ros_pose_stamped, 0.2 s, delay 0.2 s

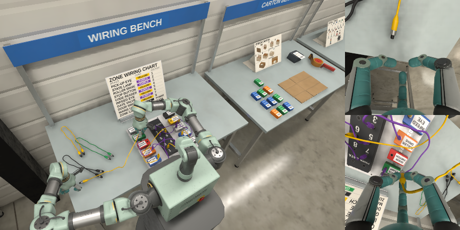R 463 -2 194, 0 0 -100, 1 100 0, 9, tips 0 -13 147, 11 6 147, -10 6 147. L 393 475 64, 0 -1 -100, -75 -66 1, 29, tips 0 23 132, 19 -11 132, -20 -11 132. Base. Camera -242 334 1332, 49 -40 -77, -54 -84 9
right_pose: {position: {x: 0.4630, y: -0.0020, z: 0.1935}, orientation: {x: -0.007, y: -1.000, z: 0.000, w: 0.000}}
right_gripper: {position: 0.0086}
right_thumb: {thumb_x: 0.0000, thumb_y: -0.0127, thumb_z: 0.1467}
right_index: {index_x: 0.0110, index_y: 0.0064, index_z: 0.1467}
right_middle: {middle_x: -0.0096, middle_y: 0.0062, middle_z: 0.1468}
left_pose: {position: {x: 0.3926, y: 0.4745, z: 0.0643}, orientation: {x: 0.912, y: -0.409, z: -0.001, w: 0.003}}
left_gripper: {position: 0.0294}
left_thumb: {thumb_x: 0.0000, thumb_y: 0.0230, thumb_z: 0.1322}
left_index: {index_x: 0.0194, index_y: -0.0114, index_z: 0.1320}
left_middle: {middle_x: -0.0199, middle_y: -0.0110, middle_z: 0.1322}
base: {forward: 0.0000, left: 0.0000, turn_left: 0.000}

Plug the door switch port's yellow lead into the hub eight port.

right_pose: {position: {x: 0.4629, y: -0.0019, z: 0.1936}, orientation: {x: -0.006, y: -1.000, z: 0.000, w: 0.000}}
right_gripper: {position: 0.0000}
right_thumb: {thumb_x: 0.0000, thumb_y: -0.0004, thumb_z: 0.1403}
right_index: {index_x: -0.0051, index_y: -0.0028, index_z: 0.1375}
right_middle: {middle_x: 0.0067, middle_y: -0.0038, middle_z: 0.1366}
left_pose: {position: {x: 0.4232, y: 0.4514, z: 0.0638}, orientation: {x: 0.859, y: -0.513, z: -0.001, w: 0.004}}
left_thumb: {thumb_x: 0.0000, thumb_y: 0.0229, thumb_z: 0.1322}
left_index: {index_x: 0.0193, index_y: -0.0107, index_z: 0.1319}
left_middle: {middle_x: -0.0193, middle_y: -0.0113, middle_z: 0.1318}
base: {forward: 0.0001, left: 0.0001, turn_left: 0.000}
